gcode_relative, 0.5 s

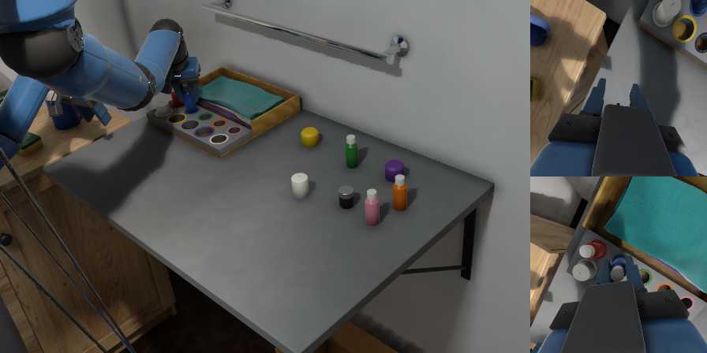R 634 195 70, 30 23 -93, 59 -81 0, 27. L 410 290 92, 36 8 -93, 22 -98 0, 46. Base. Camera -323 -1035 846, 57 59 -57, 65 -75 -12

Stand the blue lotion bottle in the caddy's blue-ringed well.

T1 G91 G1 X0.6 Y0.3 Z-4.2 A0.0 B0.0 C0.0 S21.0
